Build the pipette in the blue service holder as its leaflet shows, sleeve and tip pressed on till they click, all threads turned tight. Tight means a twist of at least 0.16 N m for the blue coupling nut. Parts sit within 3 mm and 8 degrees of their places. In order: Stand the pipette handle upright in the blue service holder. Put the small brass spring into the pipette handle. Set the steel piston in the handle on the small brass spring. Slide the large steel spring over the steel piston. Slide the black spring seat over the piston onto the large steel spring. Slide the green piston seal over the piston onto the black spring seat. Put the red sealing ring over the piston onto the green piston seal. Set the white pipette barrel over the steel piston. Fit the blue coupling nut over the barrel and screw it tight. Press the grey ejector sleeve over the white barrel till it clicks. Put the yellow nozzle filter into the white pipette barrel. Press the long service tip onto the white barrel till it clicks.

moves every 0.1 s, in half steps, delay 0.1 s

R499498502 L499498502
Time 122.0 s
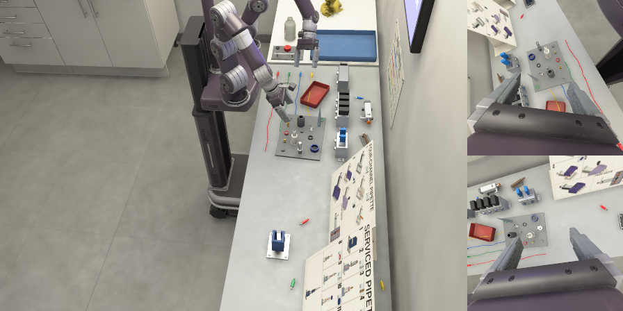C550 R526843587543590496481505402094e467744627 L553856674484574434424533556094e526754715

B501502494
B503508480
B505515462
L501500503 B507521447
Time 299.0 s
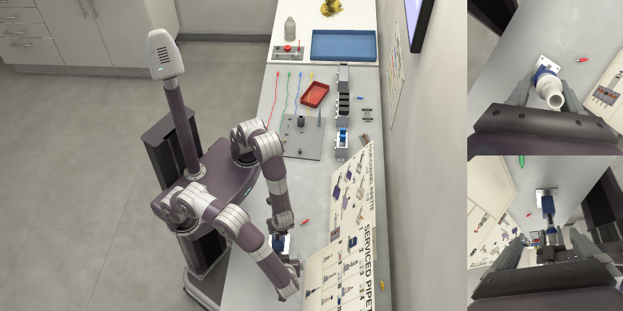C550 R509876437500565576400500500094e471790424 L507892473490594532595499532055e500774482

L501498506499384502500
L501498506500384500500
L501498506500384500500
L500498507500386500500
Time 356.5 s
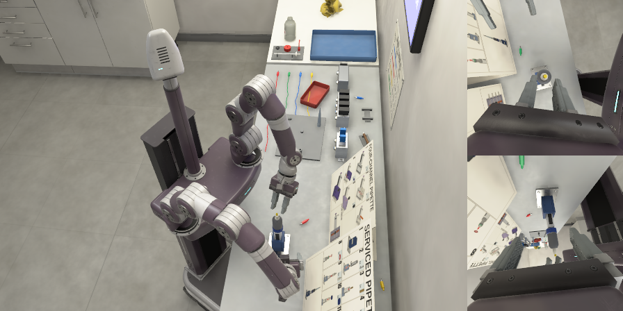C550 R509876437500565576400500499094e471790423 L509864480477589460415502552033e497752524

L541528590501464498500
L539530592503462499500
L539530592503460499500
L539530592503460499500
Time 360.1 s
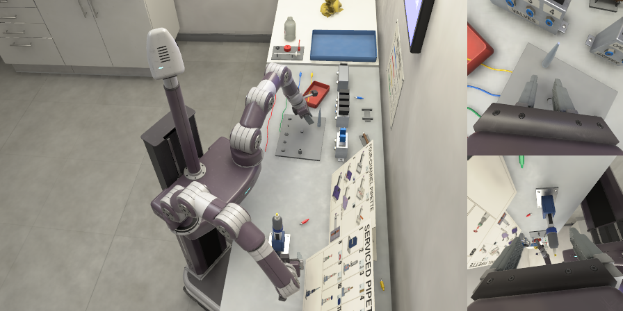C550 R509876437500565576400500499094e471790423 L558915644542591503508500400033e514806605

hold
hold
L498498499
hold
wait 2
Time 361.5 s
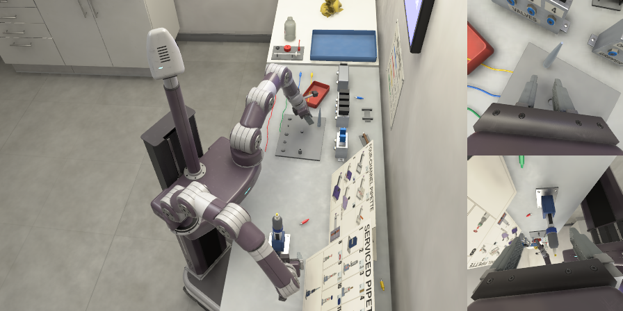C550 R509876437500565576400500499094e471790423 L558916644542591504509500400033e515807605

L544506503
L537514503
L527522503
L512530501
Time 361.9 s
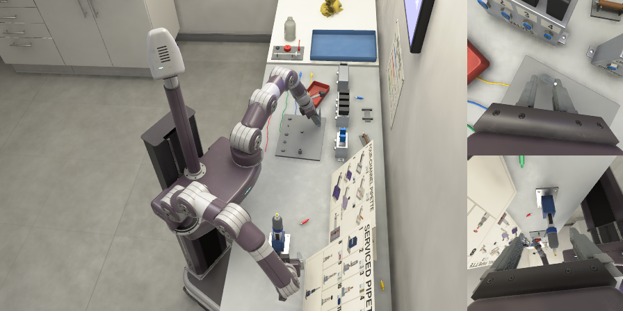C550 R509876437500565576400500499094e471790423 L567918644542591504508500400033e520812605

L503530499
L498526499
L497518501
hold
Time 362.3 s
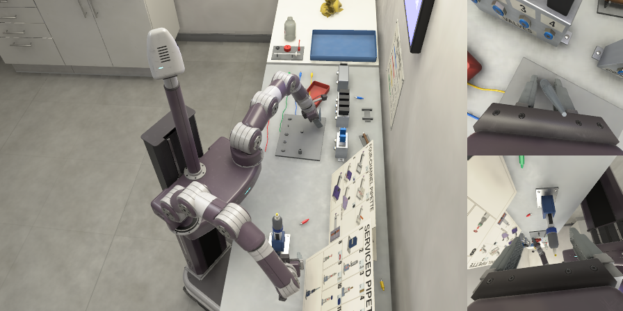C550 R509876437500565576400500499094e471790423 L569925644542591504508500400033e521818605

hold
L498498499
L498498499500500500477
hold
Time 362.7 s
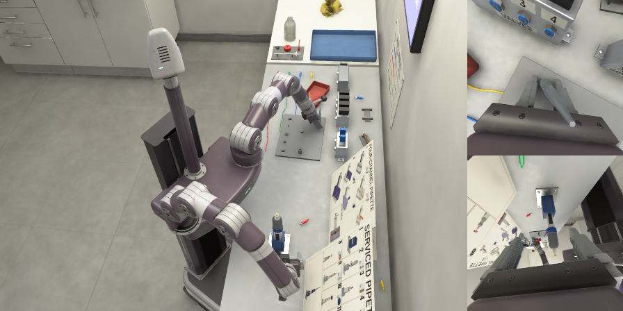C550 R509876437500565576400500499094e471790423 L569926644542591504508500400033e521819605

hold
hold
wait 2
L498464499
L496430495500502500500
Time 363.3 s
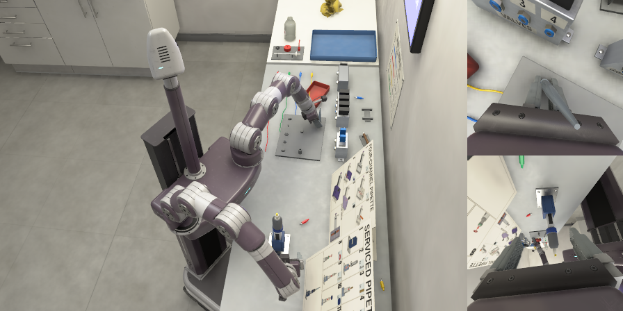C550 R509876437500565576400500499094e471790423 L569926644542591504508500400019e521819605

L493414478500512500500
L488420453498526499500
L484438427498534499500
L479456406498538499500
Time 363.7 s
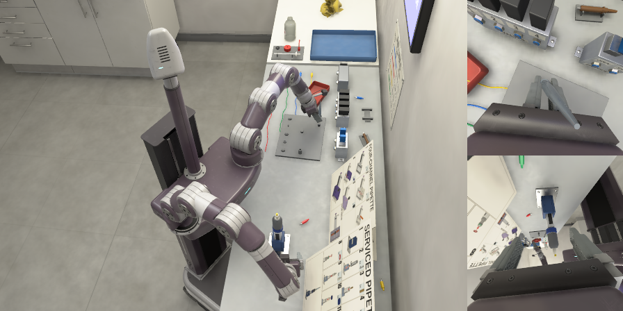C550 R509876437500565576400500499094e471790423 L567910638543591500497501400019e520805603

L476466397500538500500
L475468394499540502500
L475468394497540501500
L474468396497540501500
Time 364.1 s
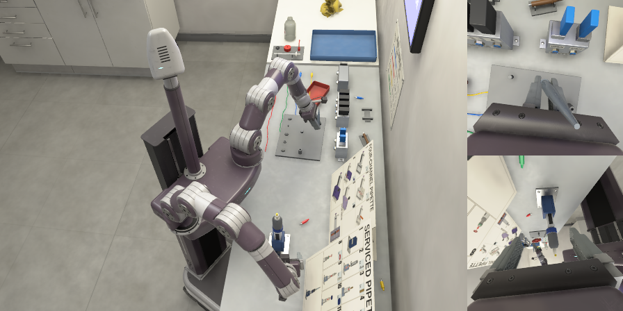C550 R509876437500565576400500499094e471790423 L563903618540591489471501404019e519792596

L474468396498540499500
L474468396498540499500
L473468397497538501500
L473468397499538502500
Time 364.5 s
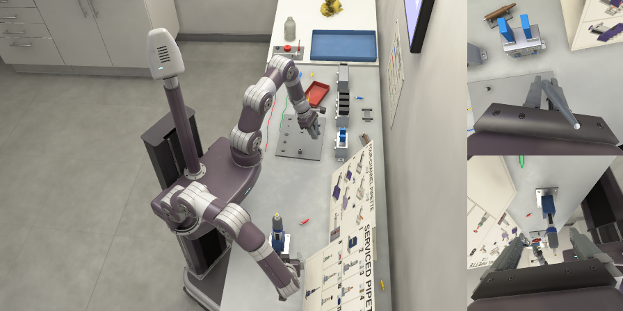C550 R509876437499565576400500499094e471790423 L558897597536591478446501416019e518783587

L473468397499540502500
L472466399498540499500
L469468399497540501500
L466468400497538501500
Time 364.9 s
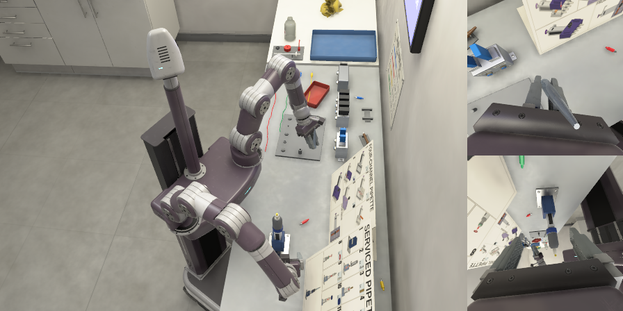C550 R509876437499565576400500499094e471790423 L553890576529591469425501434019e518775577

L463468401498538499500
L462466402498540499500
L461468401499540502500
L459468403499540502500
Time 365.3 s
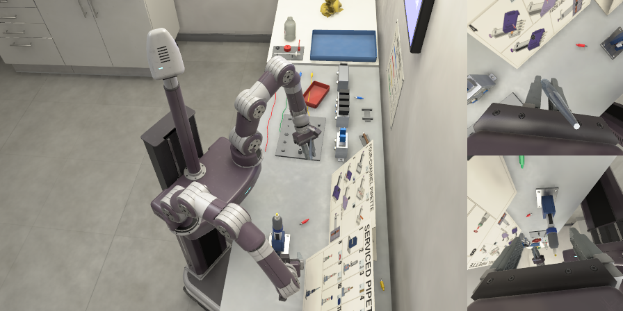C550 R509876437499565576400500499094e471790423 L547884556519591463410501456019e516767566

L456468405497538501500
L454468407498538499500
L453468408498540499500
L452468410497540501500
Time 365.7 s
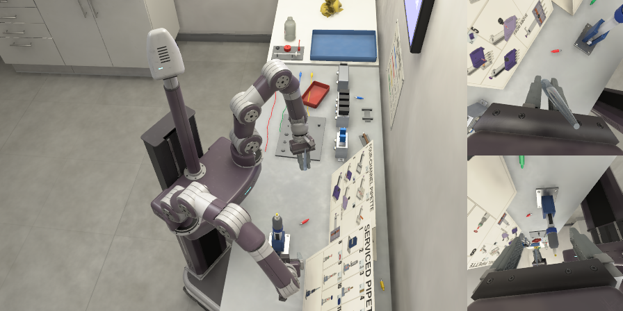C550 R509876437499565576400500499094e471790423 L538878536509591460402501482019e512761553

Re499500502 L451468409497540501500e477472448
L449468410497538501500
L449466410498538499500
L451466412497538501500
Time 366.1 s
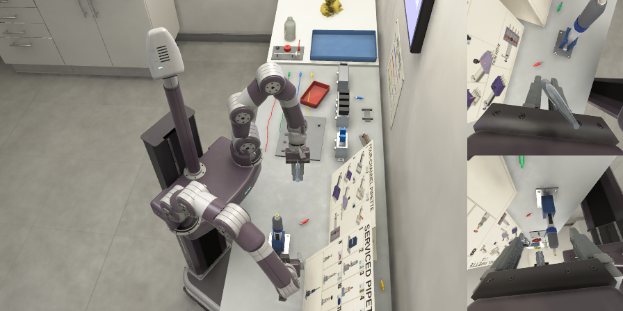C550 R509876437499565576400500499094e471790423 L529872518497591459400501509019e507755541

L449466410497540501500
L450466413497540501500
L450466413497540501500
L453468415499536502500e468494476
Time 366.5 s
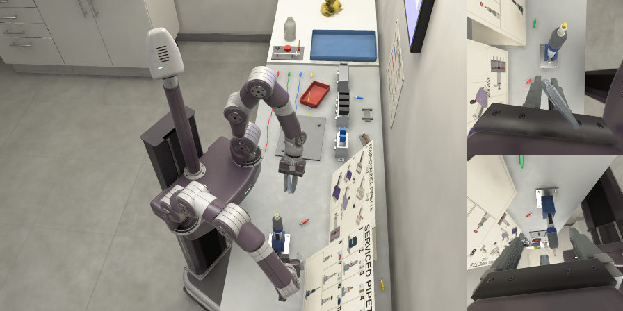C550 R509876437500565576400500499094e471790423 L519865499486591461407501536019e499751533

L458470423499534502500
L461472433497530501500
L469478445497524501500
L474486456497520501500
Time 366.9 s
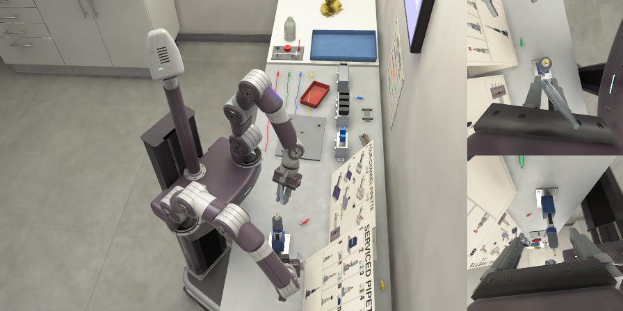C550 R509876437500565576400500499094e471790424 L511860484478591465417501556019e493750528

L481494468
L488498478499504502500
L493502488
L498504496
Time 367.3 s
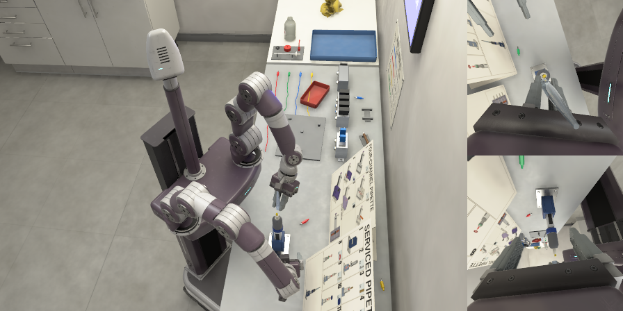C550 R509876437500565576400500499094e471790424 L508859478475591467421501562019e493750525

L499504502
L498504503
hold
L497502501
